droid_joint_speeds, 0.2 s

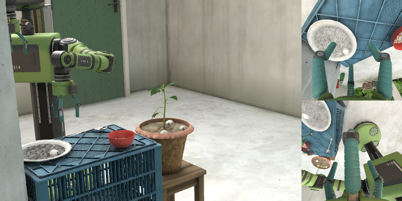R joints 133 -2 -98 67 -47 98 -110, 406 77 976, 0 0 -100, 0 -100 0, 102. L joints 80 51 -68 81 78 -99 61, 553 336 746, 9 1 -100, -56 83 -4, 87. Torso joints 485. Camera 2218 941 1262, -96 -15 -26, -15 99 -4

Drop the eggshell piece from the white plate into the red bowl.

[0.00, 0.00, 0.00, 0.00, 0.00, 0.00, 0.00, 0.00, 0.06, -0.70, -0.10, -1.19, -0.22, 0.24, -0.47, 0.17, 0.000]
